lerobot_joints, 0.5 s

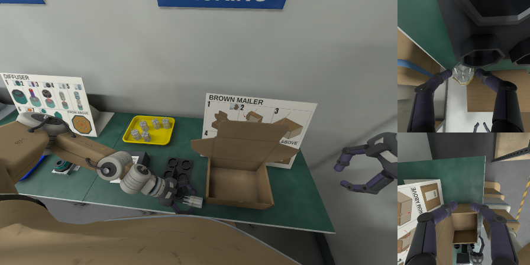R joints 144 50 -130 133 -71 25 -15, 293 -331 247, 0 0 -100, -100 0 0, 24, tips 0 -21 146, 0 20 147. L joints 60 45 -119 126 -9 -22 -44, 190 64 20, 2 -71 -71, 100 3 0, 46, tips 0 31 146, 0 -31 147. Torso joints 529. Base. Head 12 52. Camera 92 15 591, 60 13 -79, 21 -98 0
{"right_j1.pos": 143.7, "right_j2.pos": 50.4, "right_j3.pos": -130.2, "right_j4.pos": 132.7, "right_j5.pos": -71.3, "right_j6.pos": 24.9, "right_j7.pos": -14.8, "right_grip.pos": 19, "right_thumb_x.pos": 0.0, "right_thumb_y.pos": -20.8, "right_thumb_z.pos": 146.1, "right_index_x.pos": 0.0, "right_index_y.pos": 19.9, "right_index_z.pos": 146.6, "left_j1.pos": 60.1, "left_j2.pos": 44.5, "left_j3.pos": -119.1, "left_j4.pos": 125.9, "left_j5.pos": -9.1, "left_j6.pos": -22.4, "left_j7.pos": -44.1, "left_grip.pos": 36, "left_thumb_x.pos": 0.0, "left_thumb_y.pos": 31.4, "left_thumb_z.pos": 145.7, "left_index_x.pos": 0.0, "left_index_y.pos": -30.8, "left_index_z.pos": 146.5, "t1.pos": 528.9, "forward.pos": 0.0, "left.pos": 0.0, "turn_left.pos": 0.0, "pan.pos": 12.0, "tilt.pos": 52.0}

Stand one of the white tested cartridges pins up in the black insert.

{"right_j1.pos": 143.7, "right_j2.pos": 50.4, "right_j3.pos": -130.2, "right_j4.pos": 132.7, "right_j5.pos": -71.3, "right_j6.pos": 24.9, "right_j7.pos": -14.8, "right_grip.pos": 19, "right_thumb_x.pos": 0.0, "right_thumb_y.pos": -21.0, "right_thumb_z.pos": 145.9, "right_index_x.pos": 0.0, "right_index_y.pos": 20.2, "right_index_z.pos": 146.7, "left_j1.pos": 60.1, "left_j2.pos": 44.8, "left_j3.pos": -119.1, "left_j4.pos": 126.5, "left_j5.pos": -9.1, "left_j6.pos": -22.8, "left_j7.pos": -44.2, "left_grip.pos": 15, "left_thumb_x.pos": 0.0, "left_thumb_y.pos": 24.6, "left_thumb_z.pos": 145.7, "left_index_x.pos": 0.0, "left_index_y.pos": -22.5, "left_index_z.pos": 146.5, "t1.pos": 528.9, "forward.pos": 0.1, "left.pos": -0.2, "turn_left.pos": 0.0, "pan.pos": 11.9, "tilt.pos": 51.9}
